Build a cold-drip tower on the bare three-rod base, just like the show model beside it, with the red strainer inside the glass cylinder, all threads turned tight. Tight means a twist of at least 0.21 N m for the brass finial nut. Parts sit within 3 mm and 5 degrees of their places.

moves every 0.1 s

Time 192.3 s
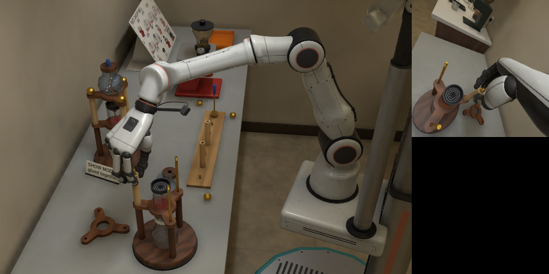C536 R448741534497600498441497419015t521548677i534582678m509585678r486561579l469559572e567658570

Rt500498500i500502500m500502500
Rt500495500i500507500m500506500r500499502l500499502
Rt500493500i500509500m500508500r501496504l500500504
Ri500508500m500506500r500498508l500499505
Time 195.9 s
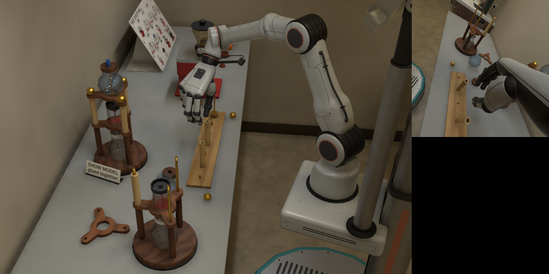C536 R493762645500600498442498419034t521539677i534594678m509594678r486557594l469555584e573662605

R516522541502501500500
R514520537
R511516528
R507513517502500500500
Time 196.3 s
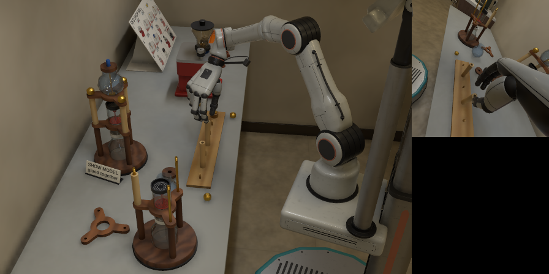C536 R499772662500600499441499419034t521539677i534594678m509594678r486557594l469555584e571669616

R503506506
R501501501
hold
hold
hold
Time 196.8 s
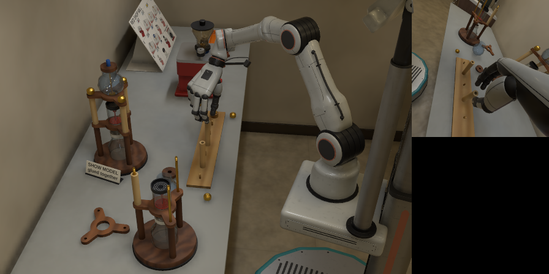C536 R499773663500600500441500419034t521539677i534594678m509594678r486557594l469555584e571669617

hold
R501499498
R501499497
hold
hold
